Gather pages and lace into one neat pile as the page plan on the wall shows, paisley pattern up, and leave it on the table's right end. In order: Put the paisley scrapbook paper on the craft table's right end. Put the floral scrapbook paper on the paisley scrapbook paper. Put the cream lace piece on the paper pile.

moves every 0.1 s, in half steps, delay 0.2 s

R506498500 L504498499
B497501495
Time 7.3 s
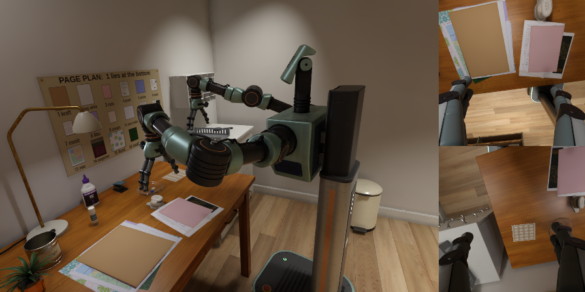C519 R467575575500600500440500420126t500425646i512574647m488574647e542537558 L443591445500600500560500580126t500575645i512426647m488426647e494552386

B488505483
B475511466
B463516449
B455520437
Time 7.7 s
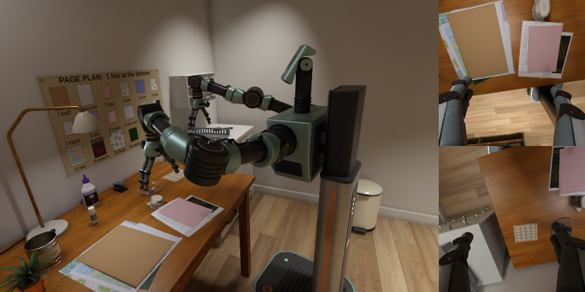C519 R471575577501600500437500422126t500425646i512574647m488574647e544539558 L443591447501600500563500578126t500575645i512426647m488426647e493552386

B450523430
B449524428
B452523431
B459519441
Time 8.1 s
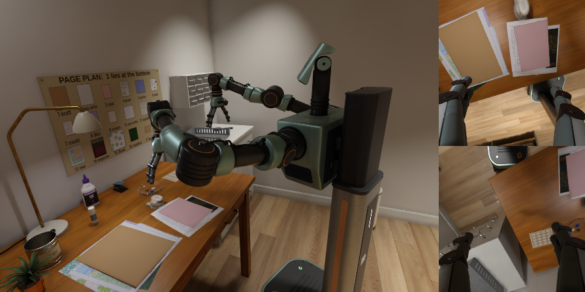C519 R500574578500600500424500435126t500425646i512574647m488574647e566539548 L449590456500600500576500565126t500575645i512426647m488426647e486553388

B468515453
B479510469
R504502502 B491504486
hold
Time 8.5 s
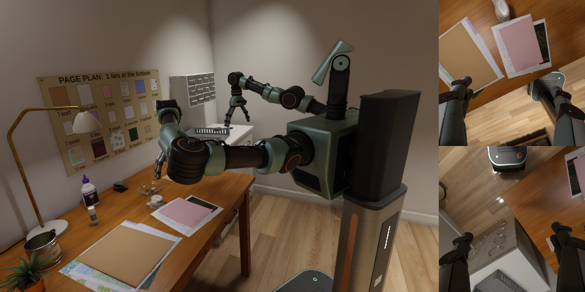C519 R524574576500600500415500448126t500425646i512574647m488574647e586539534 L454591463500600500585500552126t500575645i512426647m488426647e480552390

hold
hold
hold
hold
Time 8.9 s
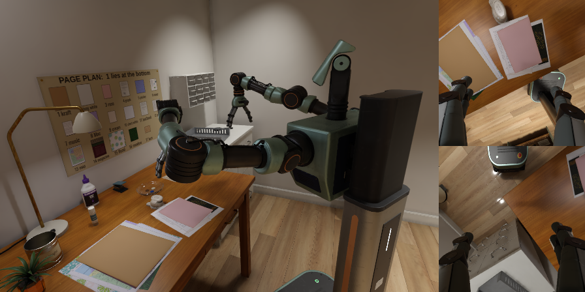C519 R525575577500600500414500449126t500425646i512574647m488574647e588539532 L454591465500600500586500551126t500575645i512426647m488426647e479552391

hold
hold
hold
hold
